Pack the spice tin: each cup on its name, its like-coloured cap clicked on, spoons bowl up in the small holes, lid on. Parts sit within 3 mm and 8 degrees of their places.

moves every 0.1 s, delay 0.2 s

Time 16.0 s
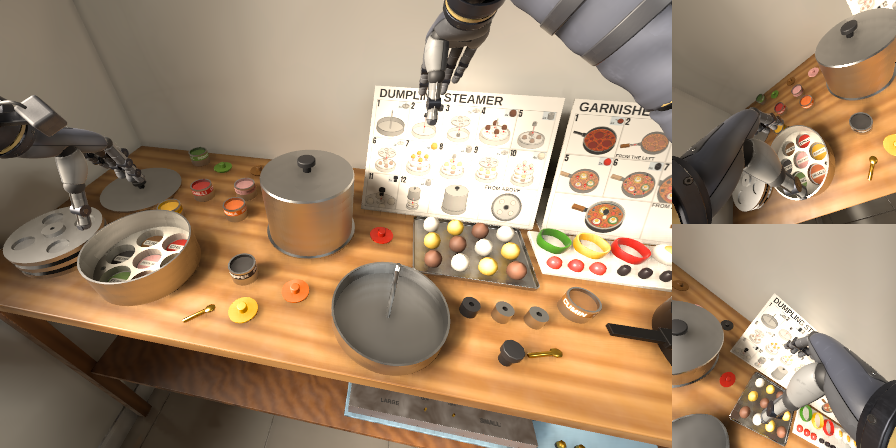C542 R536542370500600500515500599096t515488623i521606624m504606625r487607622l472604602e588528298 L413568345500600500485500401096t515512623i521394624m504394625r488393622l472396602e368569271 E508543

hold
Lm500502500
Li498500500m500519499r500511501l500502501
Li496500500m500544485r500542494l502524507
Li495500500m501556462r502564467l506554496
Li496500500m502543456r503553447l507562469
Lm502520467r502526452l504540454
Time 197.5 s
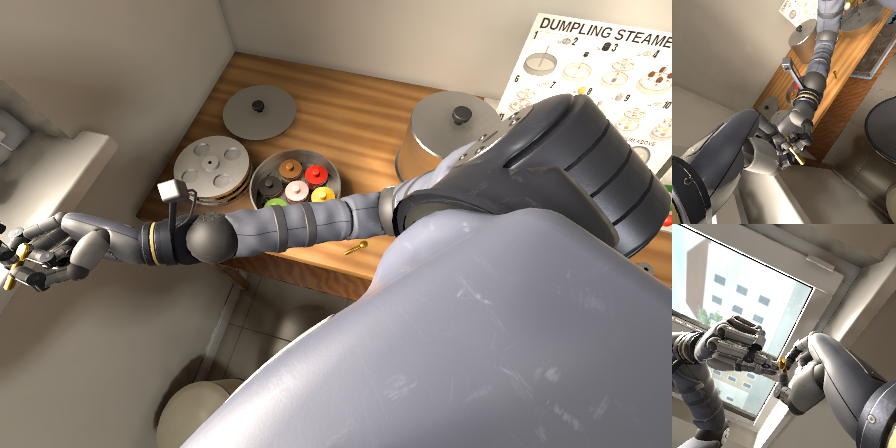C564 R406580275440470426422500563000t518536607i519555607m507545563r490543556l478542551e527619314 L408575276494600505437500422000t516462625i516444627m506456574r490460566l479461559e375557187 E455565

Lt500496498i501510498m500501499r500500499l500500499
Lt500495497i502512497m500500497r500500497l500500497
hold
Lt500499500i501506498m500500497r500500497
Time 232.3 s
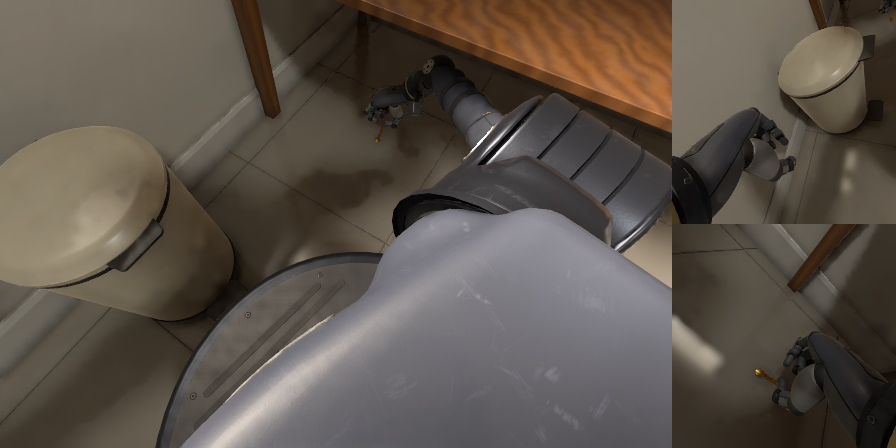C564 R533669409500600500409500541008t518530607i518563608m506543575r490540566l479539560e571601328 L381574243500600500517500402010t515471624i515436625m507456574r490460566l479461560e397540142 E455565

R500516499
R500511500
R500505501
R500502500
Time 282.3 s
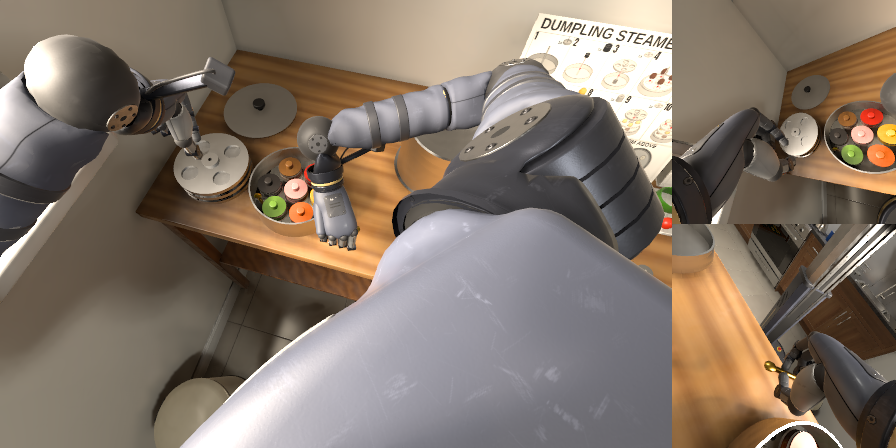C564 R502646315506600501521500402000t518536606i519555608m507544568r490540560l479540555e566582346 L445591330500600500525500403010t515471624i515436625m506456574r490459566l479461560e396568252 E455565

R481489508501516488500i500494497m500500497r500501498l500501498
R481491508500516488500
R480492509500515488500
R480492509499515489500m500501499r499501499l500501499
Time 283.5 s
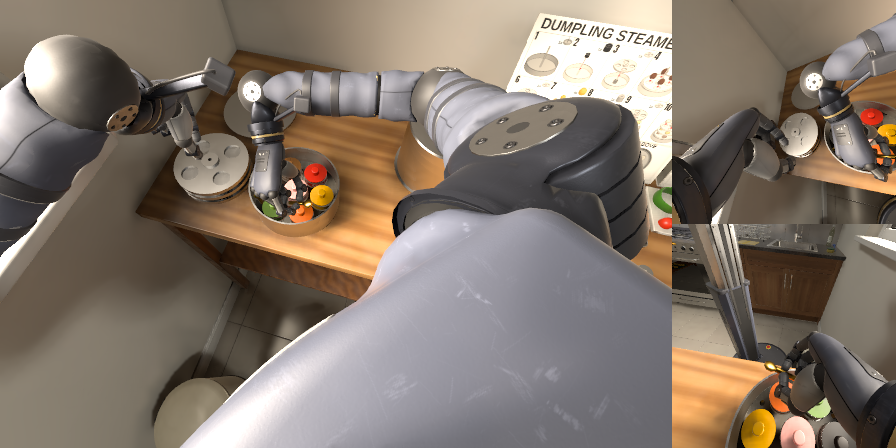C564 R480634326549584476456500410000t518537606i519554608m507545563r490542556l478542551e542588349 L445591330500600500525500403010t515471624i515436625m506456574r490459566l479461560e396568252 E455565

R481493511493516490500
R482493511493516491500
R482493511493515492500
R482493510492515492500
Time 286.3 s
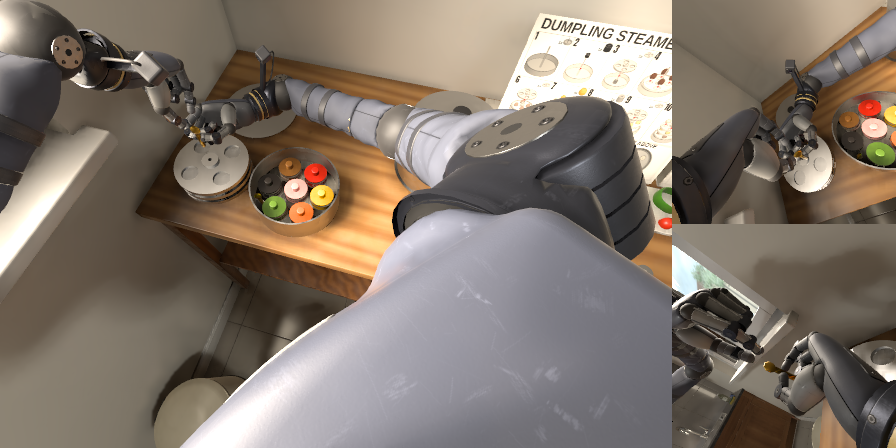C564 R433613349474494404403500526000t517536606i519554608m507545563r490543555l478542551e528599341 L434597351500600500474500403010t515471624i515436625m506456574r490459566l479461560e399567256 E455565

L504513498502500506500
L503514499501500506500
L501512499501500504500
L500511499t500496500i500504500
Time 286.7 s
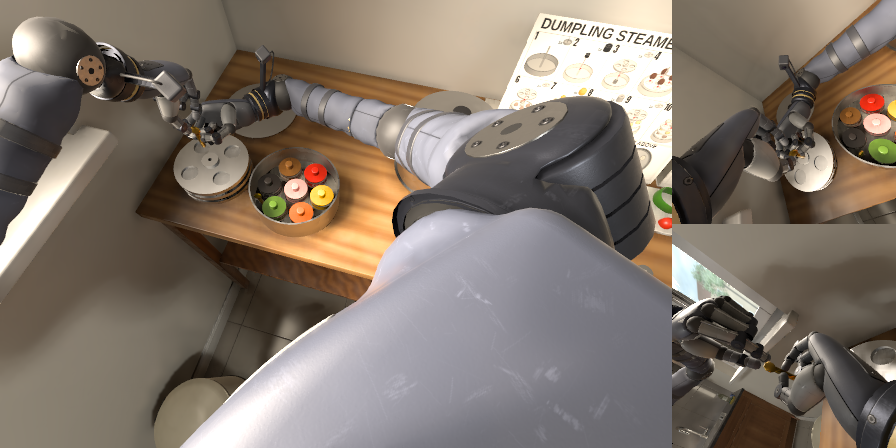C564 R433613349474494404403500526000t517536606i519554608m507545563r490543555l478542551e528599341 L435602351493600502474500403010t515471624i515436625m506456574r490459566l479461560e399569255 E455565

L499507500500500501500t500495500i500505500
L499504500i500505500
Lt500495500i500505500
Lt500496500i500505500
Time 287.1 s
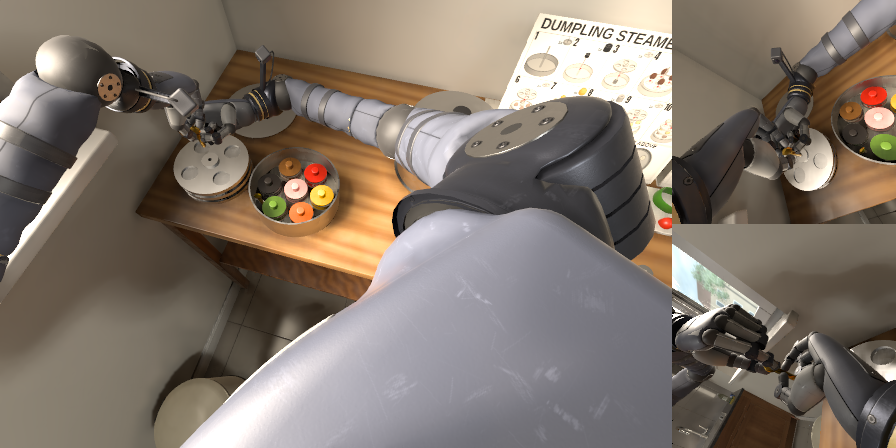C564 R433613349474494404403500526000t517536606i519554608m507545563r490543555l478542551e528599341 L435605351491600502474500404004t515467624i516440626m506456574r490459566l479461560e399571255 E455565

Lt500496500i501506500
Lt500499499i500502499
Rt500503499i501495496 Lt501495498i501506497m500500499r500500499l500500499
Rt500501500i500498499 Lt501490497i502510496m500500497r500500497l501500497
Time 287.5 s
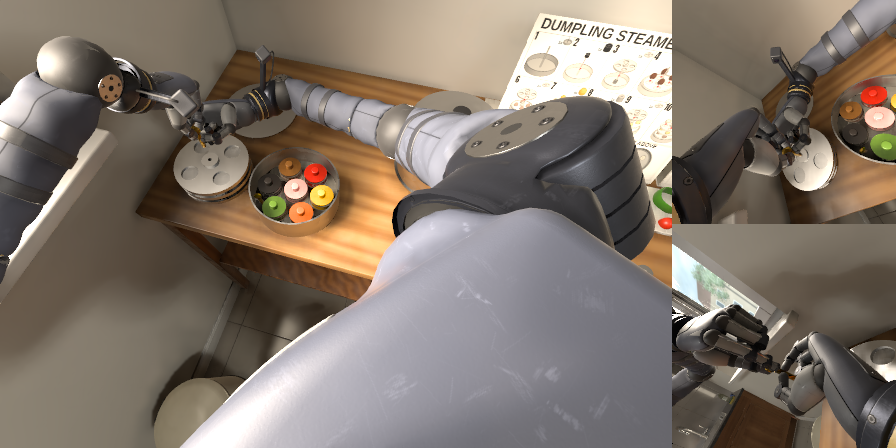C564 R433613349474494404403500526000t517536606i519554608m507545563r490543555l478542551e528599341 L435605351491600502474500403000t515465625i516444626m506456574r490459566l479461560e399571255 E455565

Rt500499500i500501500 Lt501489496
Rt500498500i500502500 Lm500500497r500500497
Rt500496501i499504500 Li501510497m500500497r500500497l501500497
Rt500497500 Lt502491497i501510496m500500497
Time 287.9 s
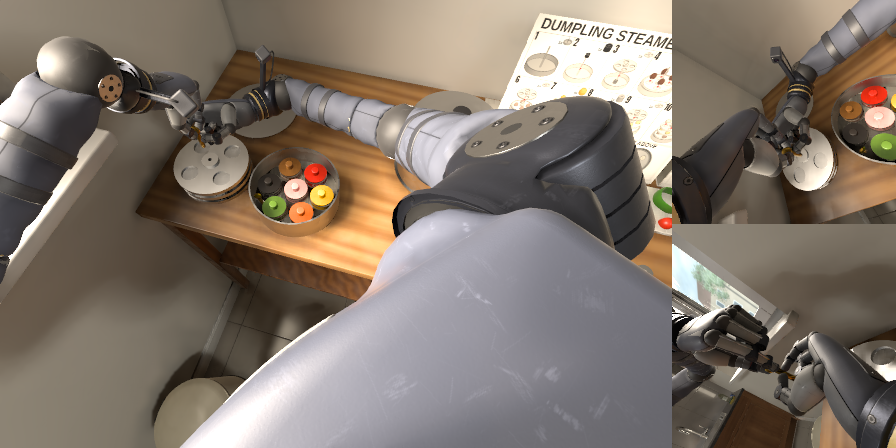C564 R433613349474494404403500526000t517535607i519555608m507545563r490543555l478542551e528599341 L435605351491600502474500403000t514463624i517444625m506456571r490459563l479461557e399571255 E455565

Rt500499500i499505500m500499504r500499502l500499501 Lm500500497r500500497
Rt500501499m500498507r500498506l501498505 Lm500500497r500500497l500500498
Rt500498500i499505500m500498508r500498504l501499504
R501500503t500497500m500500506r500498507l501499506 Lm500500497r500499497l500499498
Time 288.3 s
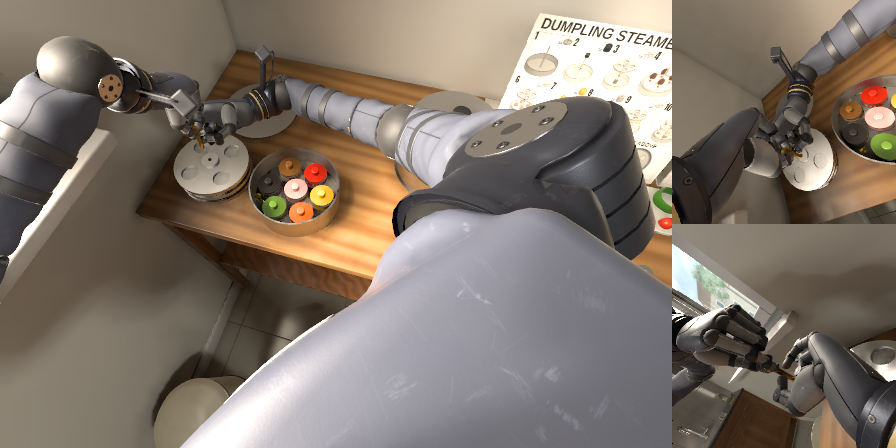C564 R433613349474494404403500526004t517533607i518560608m507543566r490542557l478540552e528599341 L435605351491600502474500403000t514463623i516445625m506456568r490460560l479461554e399571255 E455565

R502500507i500502500m499501504 L501498500
R504500513m499501503r500500504l500499504 L501494500t503491498m500500497l500499499
R505501518r500500502l500500502 L501490500r499499499l500499499
R505501518m500500501r500500502 L501488499
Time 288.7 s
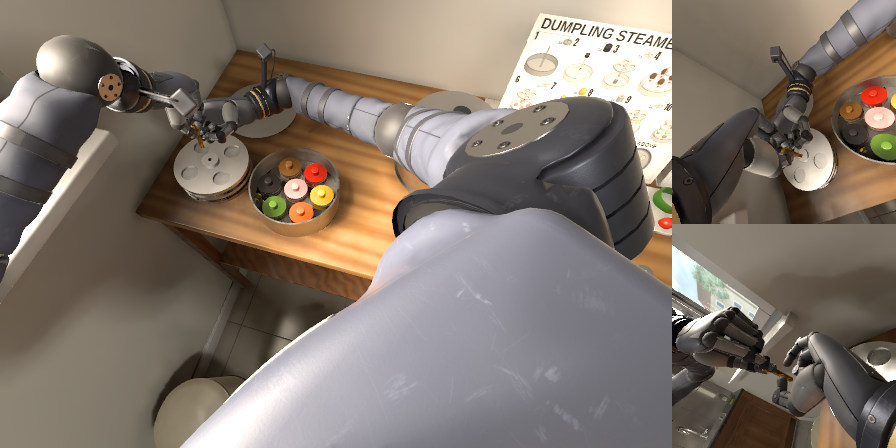C564 R434613352474494404403499526008t517530607i518564608m506543573r490540564l479539558e527598342 L435604351491600502474500403000t514463624i516445625m506456565r491459557l479460552e399570255 E455565

R504501515 L501488499t503490497m500499498r499499499l500499499
R502501508l501500501 L501492499
R501500503
hold
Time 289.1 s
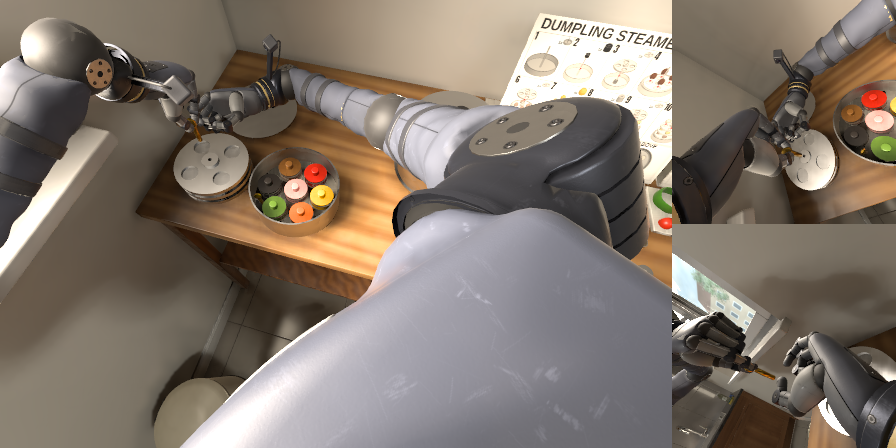C564 R436614358474494404403500526008t517530607i518564608m506543574r490540566l479539559e522595343 L435600350491600502474500403000t515464624i516445625m506455563r490458557l478459551e399568256 E455565

hold
R501496504503502498500
R502493509508503497500 L500500500
R504492516512505496500
R505493521515506496500
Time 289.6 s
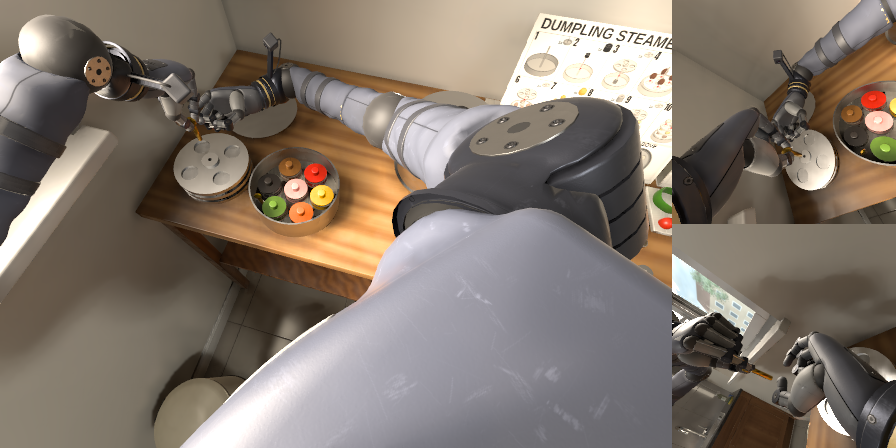C564 R436613360472498404404500528008t517530607i518564608m506543574r490540566l479539560e525594345 L435600350491600502474500403000t515464624i516445625m506455562r490458556l478459551e399568256 E455565

R505494524517507495500
R505495525517507494500 L501500499
R505495524517507493500 L508504497500502499500
R505495524517507492500 L516509494500505499500e501504499
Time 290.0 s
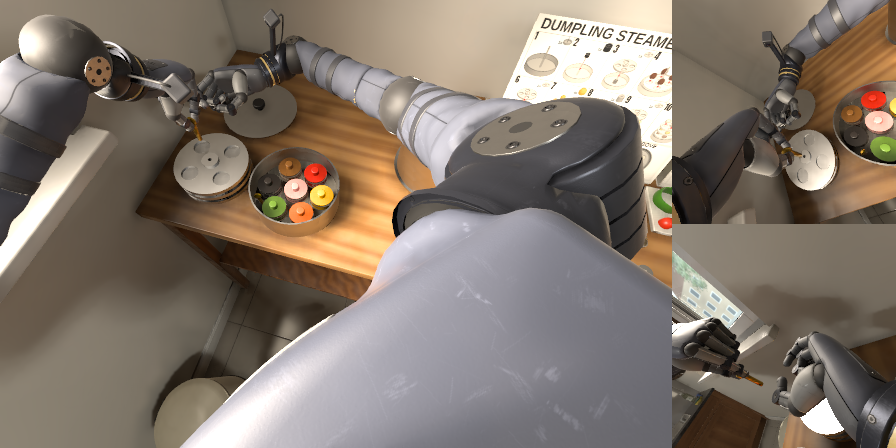C564 R438611369464521409407500536008t517530607i518564608m506543574r490540566l479539560e532588349 L435600350491600502474500403000t515464624i516445625m506455562r490458556l478459551e399568256 E455565

R505496524517507492500 L528515490500509499500e503508499
R505496524517507492500 L536520487500512499500
R505497524516507492500 L541523485499513498500
R504497524516507491500 L542523485499513498500
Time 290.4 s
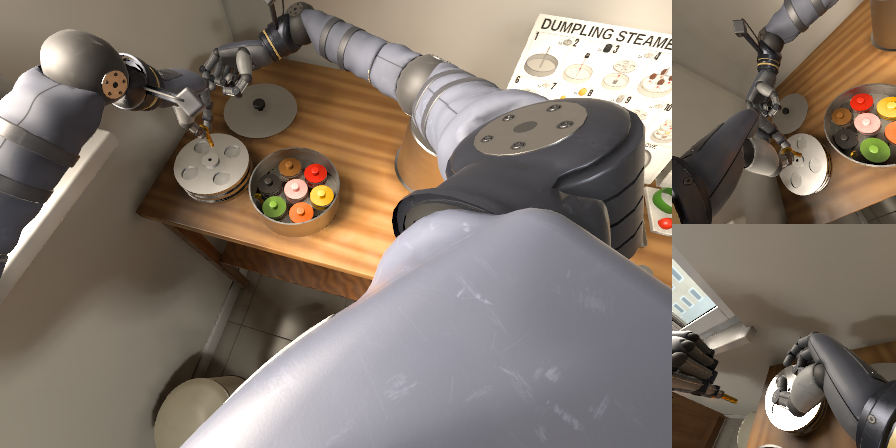C564 R440610380460547422411500546008t517530607i518564608m506543574r490540566l479539560e537582353 L444605347493600503465500406000t515464624i516445625m506455562r490458556l478459551e400572255 E455565

R504498523516507490500 L543524485499513498500
R504498523516507490500 L542524485499514498500
R504499523515507490500 L543523485499514498500
R504500523515507490500 L543523485499513499500e513510505
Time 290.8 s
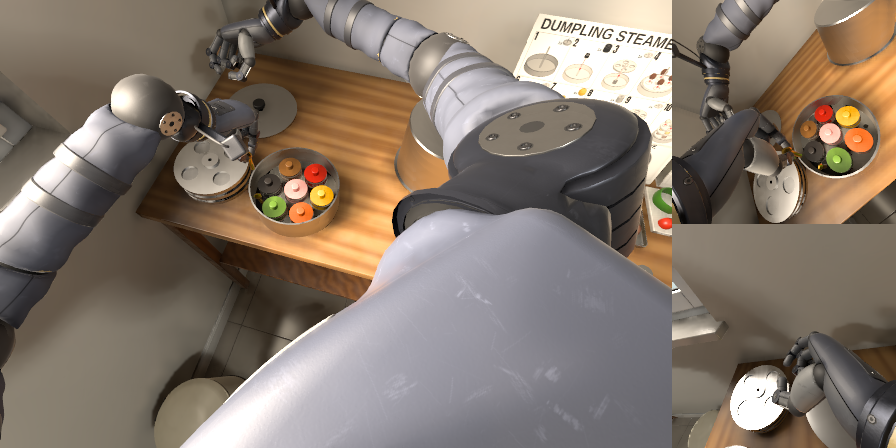C564 R442610391461570440416500555008t517530607i518564608m506543574r490540566l479539560e541576355 L463615341496600503447500415000t515464624i516445625m506455562r490458556l478459551e406580256 E455565

R503501523515507489500 L543523485499513499500e510501508
R503502523515508488500 L540524485499513498500e511501509
R502504523514507488500 L533522488499512498500
R502506522514507488500e493487504 L525521491499509499500
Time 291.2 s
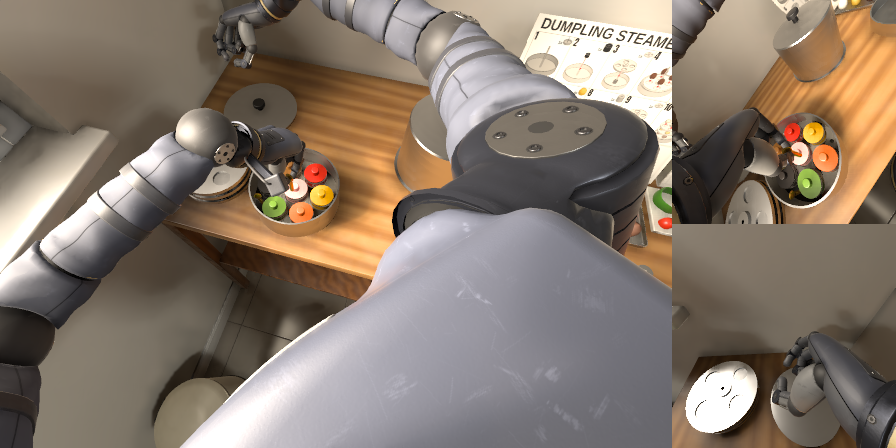C564 R443611402468586461423500563008t517530607i518564608m506543574r490540566l479539560e540570358 L481625334498600502431500428000t515464624i516445625m506455562r490458556l478459551e411582259 E455565

R502509520514507488500 L513519495499505499500
R502513518513507487500 L505517498
R500517515513507487500 L500510499
R499519511512506487500
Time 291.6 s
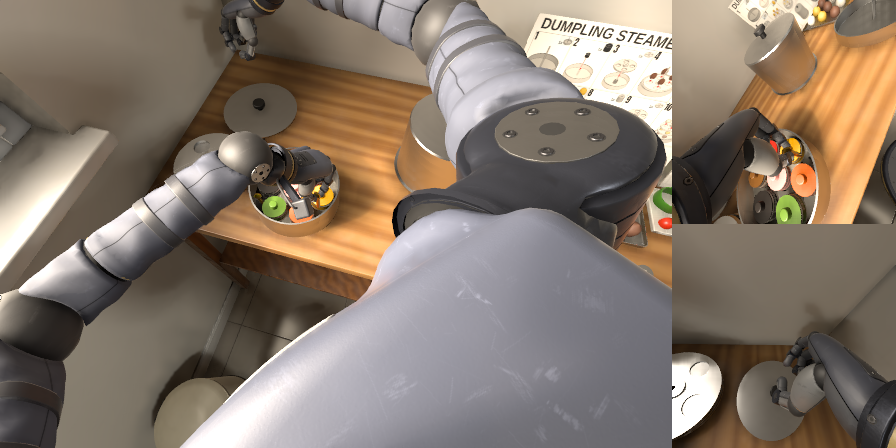C564 R445614412480596480429500570008t517530607i518564608m506543574r490540566l479539560e538566359 L490633331499600501423500436000t515464624i516445625m506455562r490458556l478459551e415585260 E455565

R500517506509505490500 L499500500
R500513502507504493500
R500507500504502496500
hold
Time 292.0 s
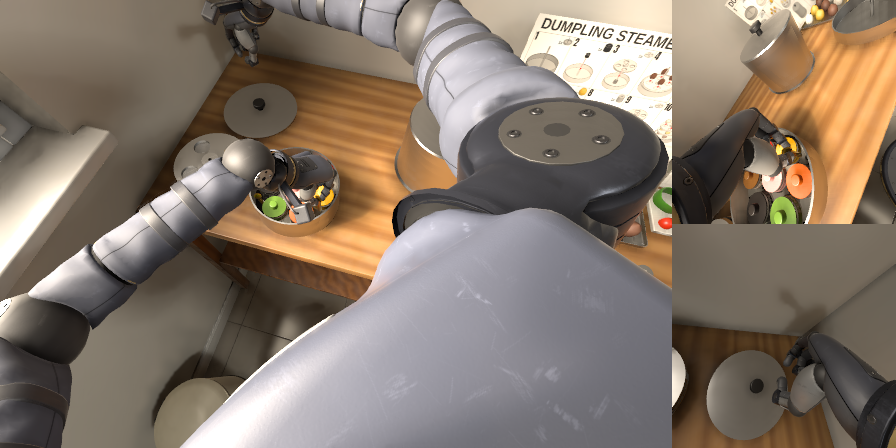C564 R446622417497600498436500577008t517530607i518564608m506543574r490540566l479539560e532566359 L490636331500600501423500436000t515464624i516445625m506455562r490458556l478459551e416586259 E455565

hold
hold
L499506500
L499512499
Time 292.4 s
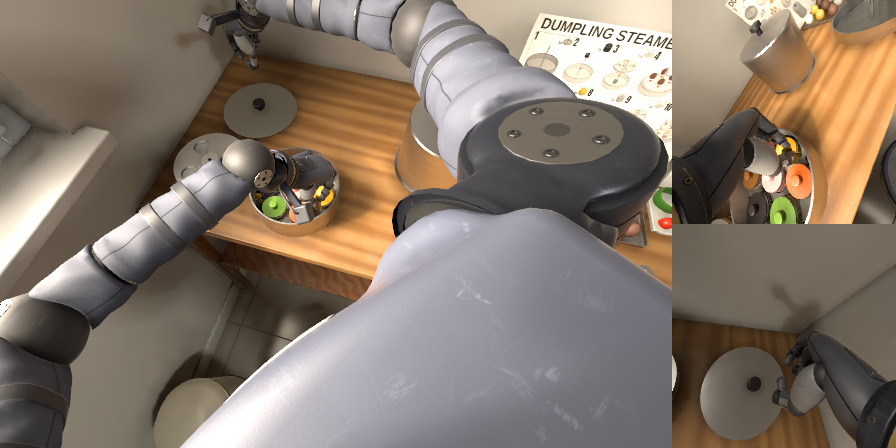C564 R446623418500600500437500578008t517530607i518564608m506543574r490540566l479539560e531567359 L490636331500600501423500436000t515464624i516445625m506455562r490458556l478459551e416586259 E455565

L500514499
L500512499
L500507499
Lt503489496i501509497r500499499
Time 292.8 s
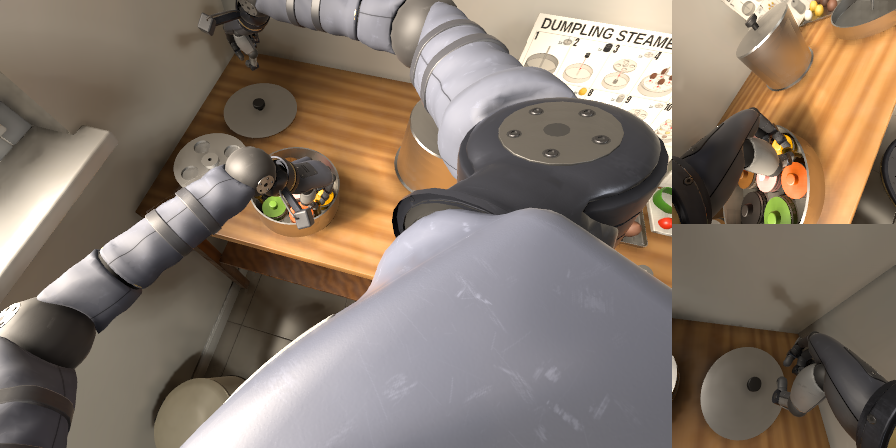C564 R446623417500600500437500578008t517530607i518564608m506543574r490540566l479539560e531567359 L490640331500600501423500436000t515464624i516445625m506455562r490458556l478459551e416588258 E455565

L500500500
hold
hold
L501500500
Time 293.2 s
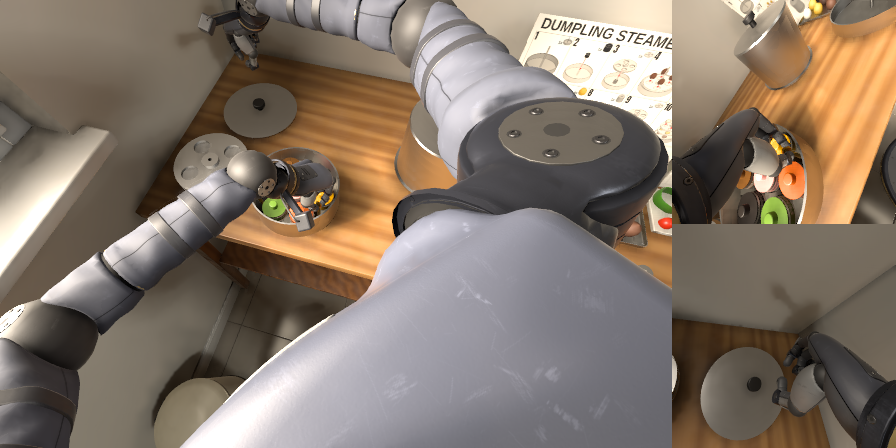C564 R446623417500600500437500578008t517530607i518564608m506543574r490540566l479539560e531567359 L490642331500600501423500436000t515463624i516444626m506455562r490457556l478458551e417589258 E455565

L501501500t503491497
hold
L500501500
L500501500
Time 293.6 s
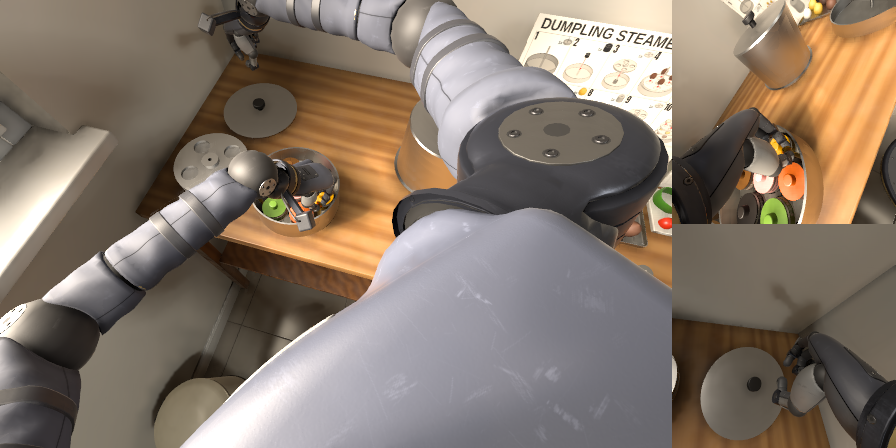C564 R446623417500600500437500578008t517530607i518564608m506543574r490540566l479539560e531567359 L490642331500600501423500436000t516463624i516444626m506455562r490457556l478458551e417589258 E455565

L500502500
hold
L500501499
L500501499
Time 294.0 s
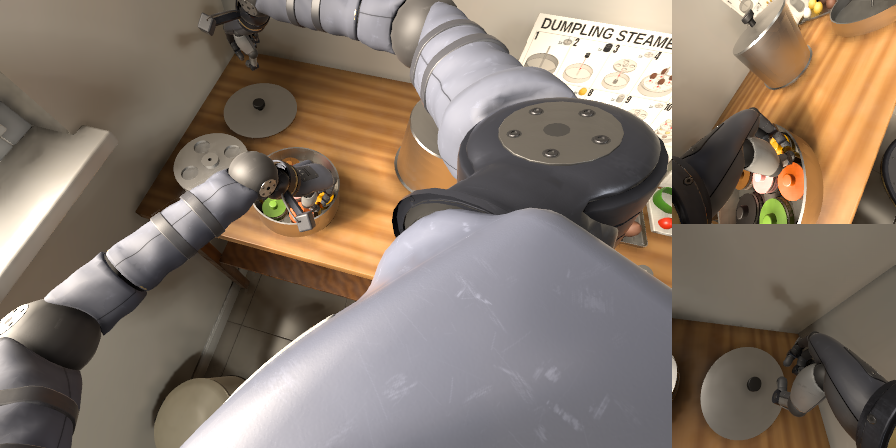C564 R446623417500600500437500578008t517530607i518564608m506543574r490540566l479539560e531567359 L490643331500600501423500436000t516463624i516444626m506455562r490457556l478458551e417589258 E455565

hold
L500502500
hold
L500501500t501491497
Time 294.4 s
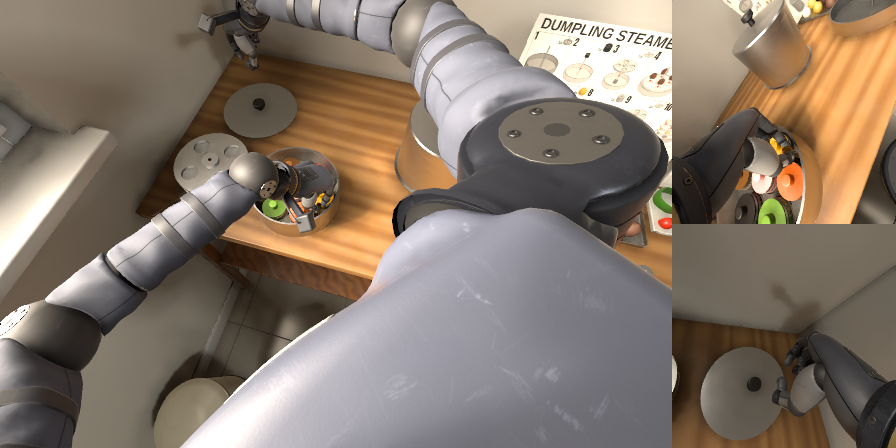C564 R446623417500600500437500578008t517530607i518564608m506543574r490540566l479539560e531567359 L490643331500600501423500436000t516463624i516444626m506455562r490457556l478458551e417589258 E455565

L500501500
hold
hold
hold
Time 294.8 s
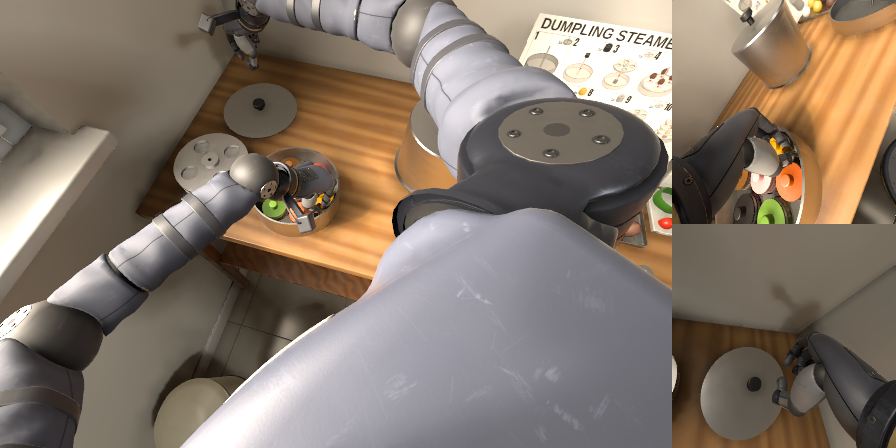C564 R446623417500600500437500578008t517530607i518564608m506543574r490540566l479539560e531567359 L490644331500600501423500436000t516463624i516444626m506455562r490457556l478458551e418590258 E455565

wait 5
L499491499
L500483499
L500479500i502511496
L500480500
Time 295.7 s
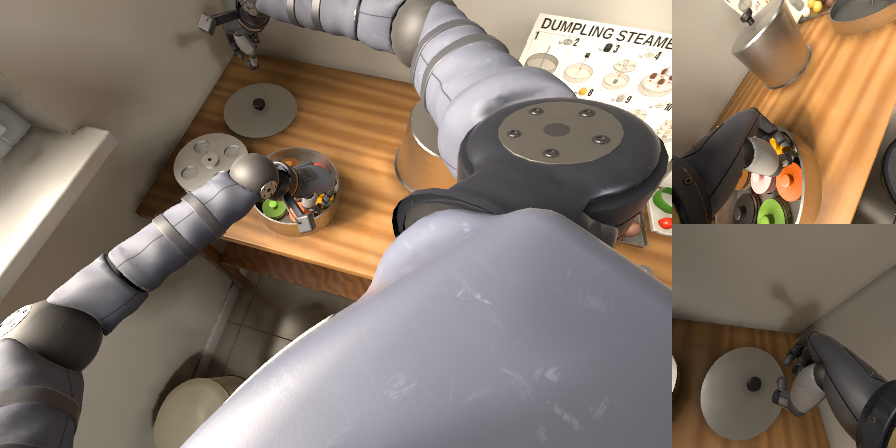C564 R446623417500600500437500578008t517530607i518564608m506543574r490540566l479539560e531566359 L490641331500600501423500436000t516463624i516444626m506455562r490457556l478458551e417588258 E455565

L500489500
L500501500
hold
hold
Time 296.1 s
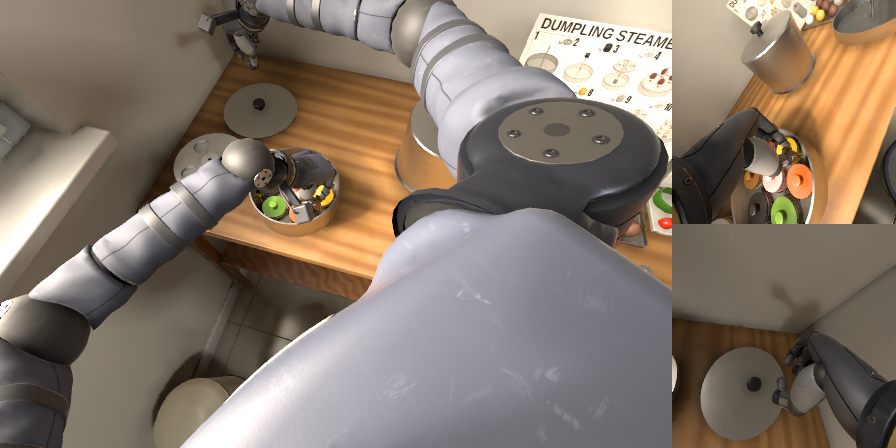C564 R446623417500600500437500578008t517530607i518564608m506543574r490540566l479539560e531567359 L490635331500600501423500436000t516463624i516444625m506455562r490457556l478458551e416587259 E455565

hold
L500507499500501501500
L500513499
L500515499
